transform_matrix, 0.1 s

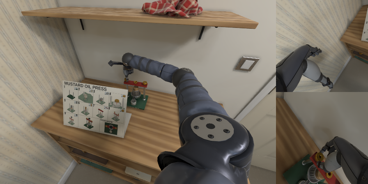R 643 -516 196, 0 0 -100, 77 -63 0, 14, tips 12 26 124, 16 65 125, 6 45 63, -10 43 56, -22 42 51. L 555 253 428, 0 0 -100, -100 0 0, 96, tips 15 12 123, 21 -106 124, 4 -106 125, -13 -107 122, -28 -104 102. Base. Head -47 41. Camera 106 -62 669, 51 -55 -66, -73 -68 0
right matrix: 0.634 0.773 0.003 0.643 0.773 -0.634 0.003 -0.516 0.004 0.000 -1.000 0.196; gripper: 0.014; thumb: 0.012 0.026 0.124; index: 0.016 0.065 0.125; middle: 0.006 0.045 0.063; ring: -0.010 0.043 0.056; little: -0.022 0.042 0.051
left matrix: 0.000 -1.000 0.001 0.555 -1.000 0.000 0.000 0.253 0.000 -0.001 -1.000 0.428; gripper: 0.096; thumb: 0.015 0.012 0.123; index: 0.021 -0.106 0.124; middle: 0.004 -0.106 0.125; ring: -0.013 -0.107 0.122; little: -0.028 -0.104 0.102
base: 0.000 0.000 0.000
head: -0.821 0.716

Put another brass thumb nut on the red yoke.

right matrix: 0.898 0.441 0.002 0.644 0.441 -0.898 0.004 -0.515 0.004 -0.003 -1.000 0.195; gripper: 0.000; thumb: 0.019 0.051 0.117; index: 0.019 0.044 0.117; little: -0.021 0.041 0.051
left matrix: 0.000 -1.000 0.000 0.556 -1.000 0.000 -0.001 0.253 0.001 0.000 -1.000 0.428
head: -0.819 0.715
